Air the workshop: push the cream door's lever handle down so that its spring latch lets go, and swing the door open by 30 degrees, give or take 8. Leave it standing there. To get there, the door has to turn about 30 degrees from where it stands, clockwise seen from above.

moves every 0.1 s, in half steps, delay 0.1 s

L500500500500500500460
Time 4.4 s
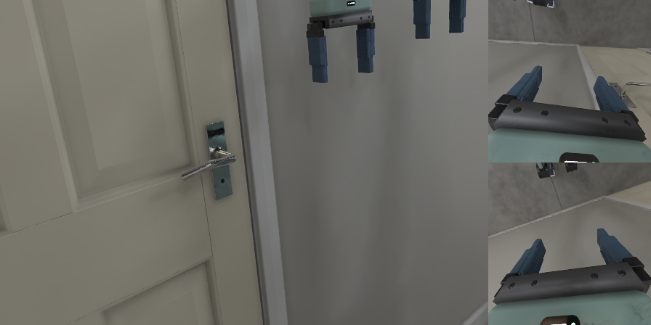C517 R597520495500600500415500448094e670467478 L540530453500600500415500448094e589464398

L489502493502494502460
L472506483506486501461
L451512471510474503500
L434516460513466505500
L425518455515458507500
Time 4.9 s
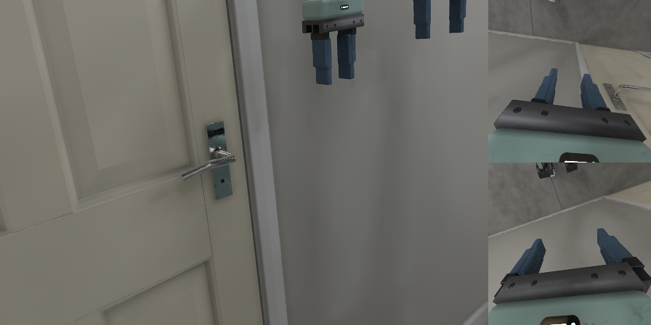C517 R597520495500600500415500448094e670467478 L532531449498600505422502437044e589464397

L423520455517456508500
L423520457517456508500
L426520459517456508500
L430520461517456508500
L432520462517456508500
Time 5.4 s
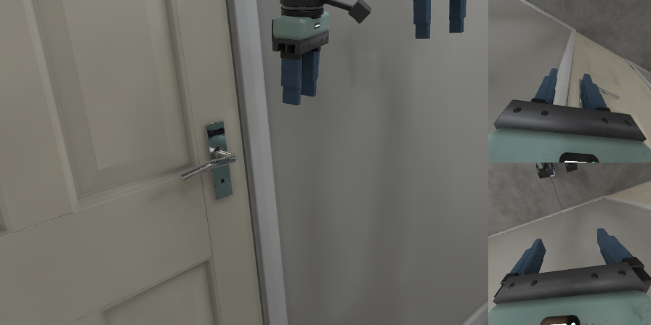C517 R597520495500600500415500448094e670467478 L516536440489598516448508415044e588464397

L434520464517458508500
L436518466517456506500
L439518468517456506500
L441518472517456508500
L445518473517456508500
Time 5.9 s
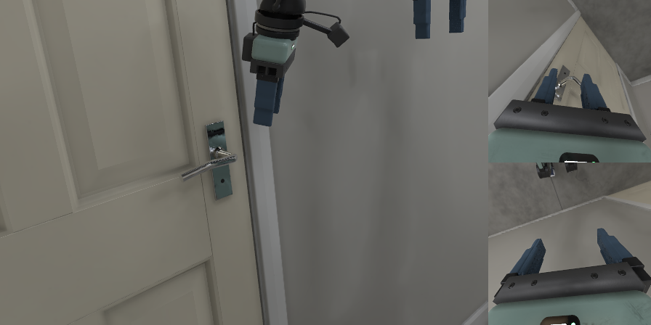C517 R597520495500600500415500448094e670467478 L502540432477595523478518404044e584466398

L447520475517456508500
L449520477517456506500
L452518479517458508500
L456518482517458508500
L458518484517456508500
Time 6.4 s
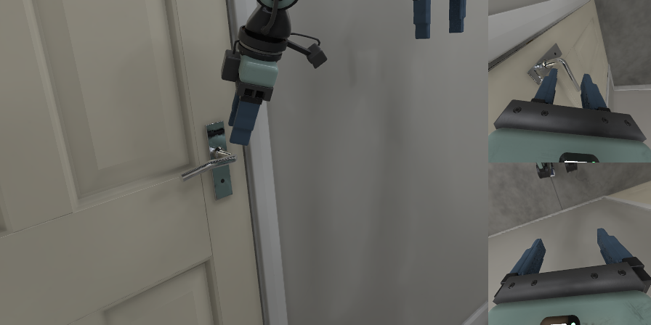C517 R597520495500600500415500448094e670467478 L490544427464590525509530405044e581467399

L460518486517456506500
L463518488517456506500
L465520489517456506500
L469520491517456508500
L471518493517456508500
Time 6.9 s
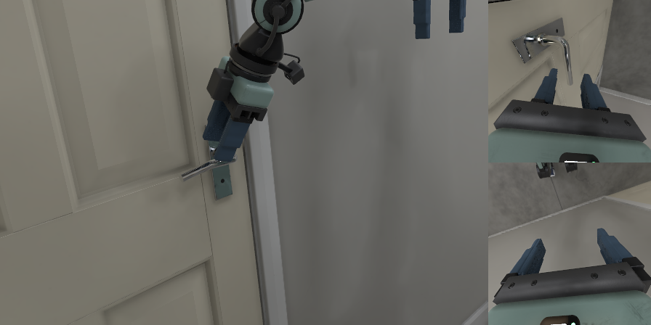C517 R597520495500600500415500448094e670467478 L482549425451585522538543418044e578468401

L475518494517458508500
L474522499515462507500
L474530503511470505500
L471538507506480503500
L469542507504490502500
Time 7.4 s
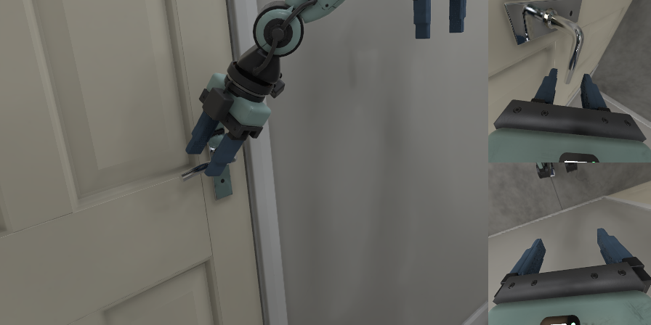C517 R597520495500600500415500448094e670467478 L476554424443580516555552435044e574471404

L471540507
L474534505
L484522504
L492512503
hold
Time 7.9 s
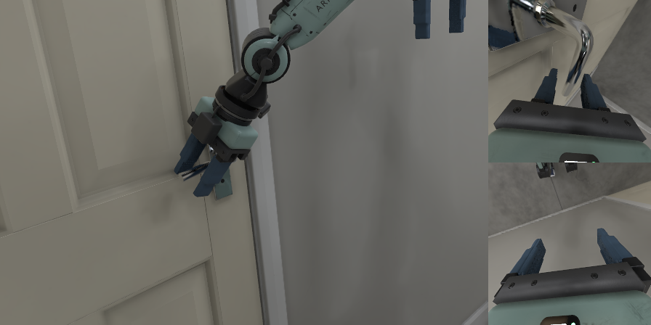C517 R597520495500600500415500448094e670467478 L471561426442580516556553436044e568475406

L500500500500500500460
L500500500500500500460
L500500500500500500471
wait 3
L502508500505500493500
L504516502513500485500
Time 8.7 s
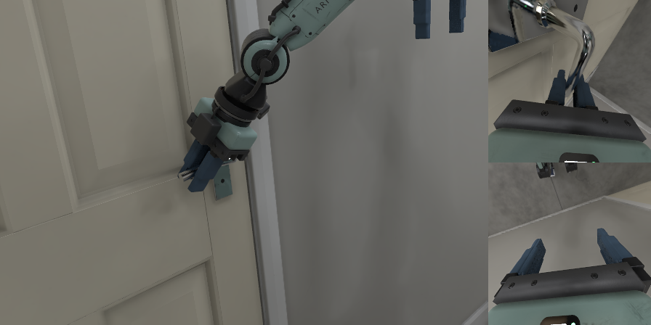C517 R597520495500600500415500448094e670467478 L471561426442580516556553436019e568475406

L507526505520500474500
L509530509525500467500
L511532511529500465500
L513532513529500463500
L515532515529500463500
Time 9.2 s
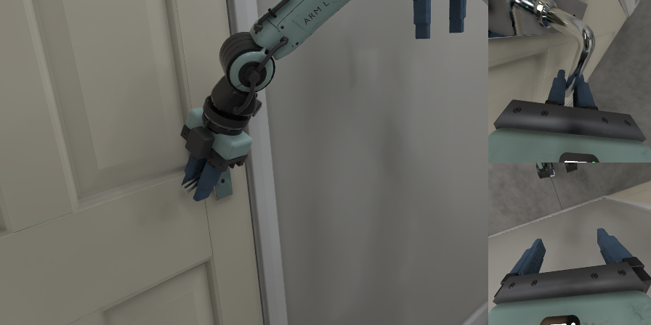C517 R597520495500600500415500448094e670467478 L473566427460586530567550445019e561480404

L517532514529500463500
L523530512529500463500
L529528505527502467500
L533520487518504476500
L539512466509508487500
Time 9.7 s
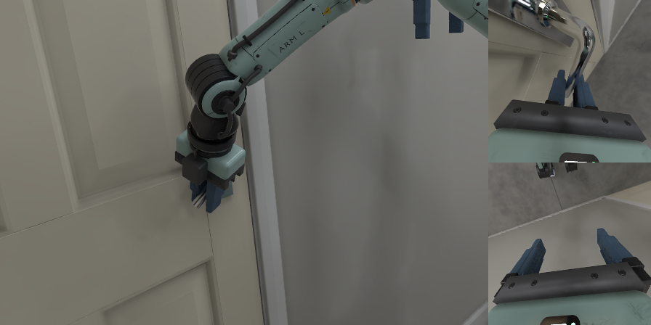C517 R597520495500600500415500448094e670467478 L477572429484585550579542454019e554489401

L543506446502512496500
L547504429498514500500
L548498411493518509500
L546494395488520517500
L543486383483522528500
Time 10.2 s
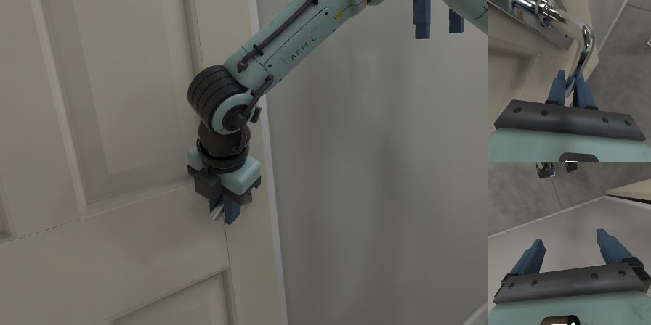C517 R597520495500600500415500448094e670467478 L486572415489585552573542446019e558485396

L536484380479520532500
L531480382479520536500
L525478387479520536500
L521474389482520538500
L520474392484518538500
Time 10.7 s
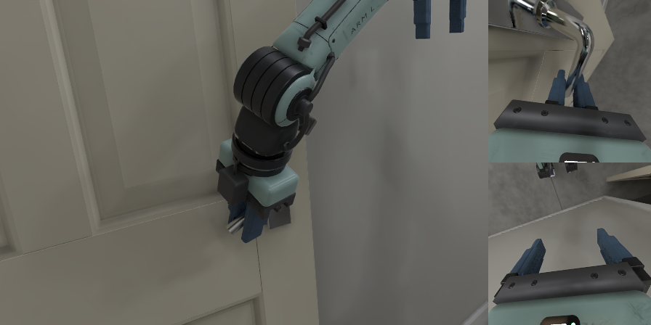C517 R597520495500600500415500448094e670467478 L493568390474587543550550430019e567477392

L517474390485518536500
L516474392487520533500
L514478400491518529500
L512482414492516523500
L508490435495512513500
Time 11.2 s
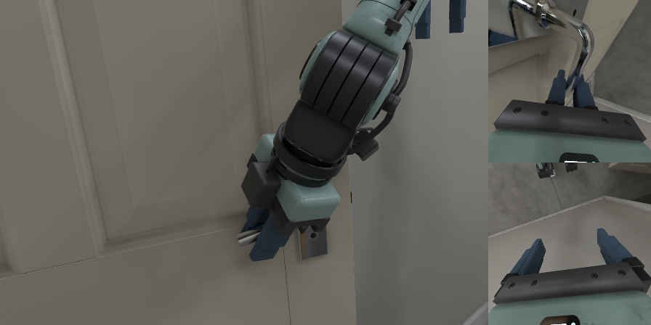C517 R597520495500600500415500448094e670467478 L497562367458581540525553419019e569477386

L505496453497508506500
L504498476
hold
L500500500500500498500
hold
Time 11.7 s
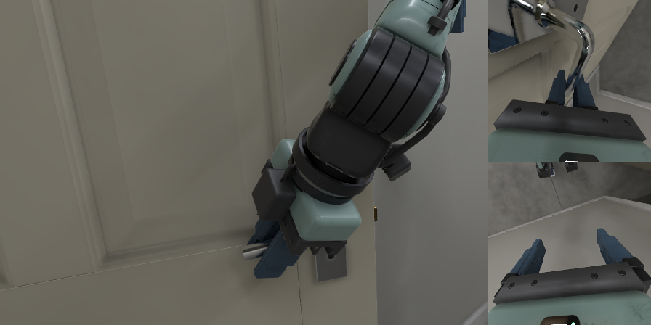C517 R597520495500600500415500448094e670467478 L497561359456580541518553417019e567479384

hold
L500500502500500498525
hold
hold
L500500500
